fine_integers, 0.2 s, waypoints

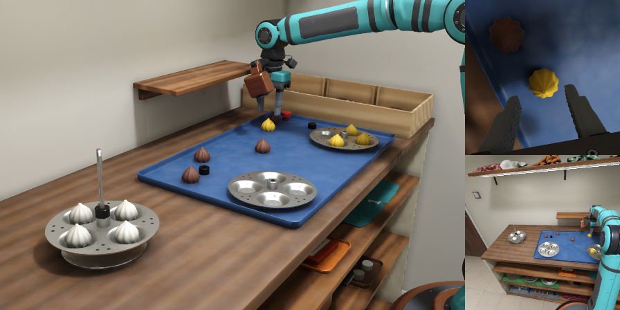R 759 51 70, 0 0 -100, -100 -10 0, 50. Camera -189 1239 492, 63 -69 -35, -73 -69 3
75907,5106,6974,-23282,21064,-12,5005

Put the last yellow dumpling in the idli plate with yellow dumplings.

75813,5220,5858,-23284,21066,-9,4705
